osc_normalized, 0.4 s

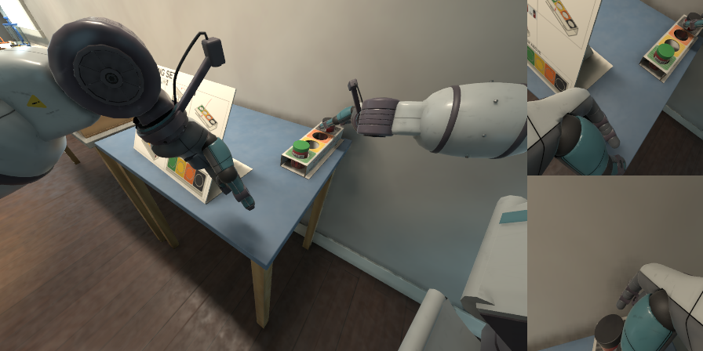R 583 -673 82, 79 -5 -61, -6 -100 0, 52, tips 21 8 153, 21 107 155, 9 54 92. L 449 -181 140, -66 -21 -72, -74 32 59, 4, tips 21 -41 153, 24 -76 155, 9 -55 93. Base. Head -40 42. Camera 244 -54 410, 57 -48 -67, -64 -77 0

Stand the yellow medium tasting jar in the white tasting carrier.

[-0.060, 0.044, 0.196, -0.001, -0.001, 0.026, 0.13, 0.000, 0.000, 0.000, 0.000, 0.000, 0.000, 0.000, 0.000, 0.000, 0.000, 0.000, 0.000, 0.000, 0.000, 0.000, 0.92, 0.000, 0.000, 0.000, 0.000, 0.000, 0.000, 0.000, 0.000, 0.000, 0.000, 0.000, 0.000, 0.000, 0.000]
